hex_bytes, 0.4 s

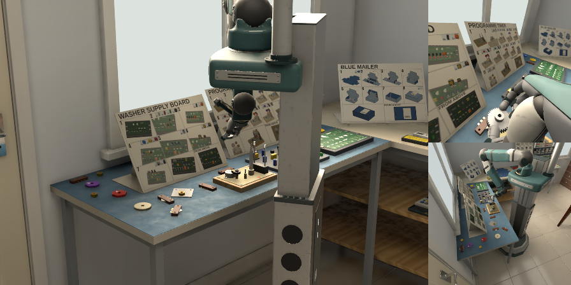R 45 681 2177, -46 85 26, 49 0 87, 17, tips 17 23 107, 17 65 108, 7 44 66. Base. Camera 1625, 0 31 95, 100 1 0

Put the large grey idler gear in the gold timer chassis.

41A7EE8AF6EB8059D3FB280080080080080080080080D7F8800800800
